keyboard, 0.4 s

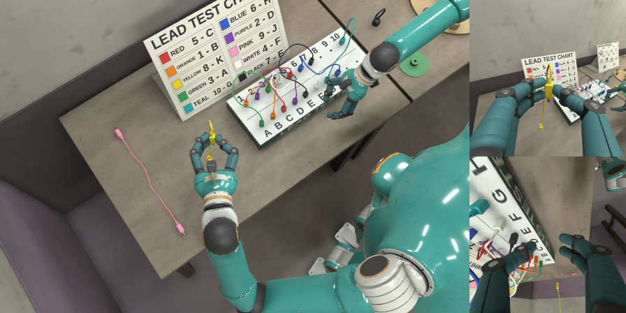R 273 1232 570, -41 90 -15, 33 0 -94, 35, tips 0 -27 145, 12 26 147, -12 26 147. L -56 968 361, -11 29 95, 99 0 11, 8, tips 0 15 144, 12 -11 146, -12 -10 146. Base. Camera 1351, 0 95 32, 100 0 0

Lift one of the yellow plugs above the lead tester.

R> x1 L> d82 f1 w23 i3 e16 x8 thumb 0 3 2 index 0 -2 1 middle 0 -2 0
